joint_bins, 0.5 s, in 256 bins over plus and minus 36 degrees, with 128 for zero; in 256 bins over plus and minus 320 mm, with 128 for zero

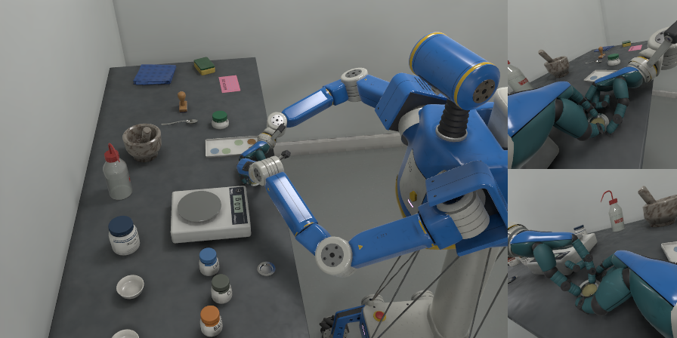R joints 22 74 -37 99 139 -28 -3, 561 -234 9, -5 87 -49, 100 7 2, 29, tips 19 18 124, 17 78 125, 7 45 64. L joints 60 10 -48 80 54 -57 36, 559 -227 25, -20 -42 -88, -79 60 -10, 9, tips 15 -29 125, 16 -63 125, 6 -44 75. Torso joints 567. Base. Camera 616 1101 1176, -3 -77 -64, -100 7 -3

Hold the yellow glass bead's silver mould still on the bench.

128 128 128 127 128 128 128 35 128 128 128 128 128 128 128 128 128 127 127 127 125 128 130 126 23 128 128 128 128 128 128 128 128 128 128 128 128 128
